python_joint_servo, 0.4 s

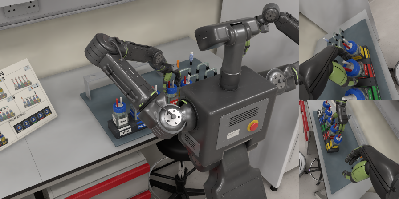R joints 142 92 -103 127 117 -84 -4, 309 -302 284, 1 1 -100, 69 72 1, 24, tips 15 27 124, 24 66 125, 6 66 126, -10 40 66, -22 39 60. L joints 127 22 -127 113 117 -24 1, 397 -22 156, -1 1 -100, -31 95 1, 61, tips 15 -9 124, 24 -85 125, 6 -84 125, -10 -41 66, -22 -39 59. Torso joints 457. Base. Camera -669 663 1038, 70 -38 -60, -49 -87 -2
right.servo_j([2.475, 1.605, -1.802, 2.212, 2.037, -1.460, -0.064])
right.gripper.move(0.024)
right.move_thumb(0.015, 0.027, 0.124)
right.move_index(0.024, 0.066, 0.125)
right.move_middle(0.006, 0.066, 0.126)
right.move_ring(-0.010, 0.040, 0.066)
right.move_little(-0.022, 0.039, 0.060)
left.servo_j([2.216, 0.390, -2.210, 1.981, 2.034, -0.424, 0.024])
left.gripper.move(0.061)
left.move_thumb(0.015, -0.009, 0.124)
left.move_index(0.024, -0.085, 0.125)
left.move_middle(0.006, -0.084, 0.125)
left.move_ring(-0.010, -0.041, 0.066)
left.move_little(-0.022, -0.039, 0.059)
torso.move(0.457)
base.move(0.000, 0.000, 0.000)

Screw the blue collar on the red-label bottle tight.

right.servo_j([2.475, 1.605, -1.801, 2.213, 2.037, -1.460, -0.063])
right.move_index(0.024, 0.067, 0.125)
right.move_middle(0.006, 0.066, 0.125)
right.move_little(-0.021, 0.039, 0.060)
left.servo_j([2.317, 0.320, -2.313, 2.020, 1.972, -0.317, 0.234])
left.move_middle(0.006, -0.085, 0.125)
left.move_ring(-0.010, -0.040, 0.065)
left.move_little(-0.021, -0.039, 0.060)
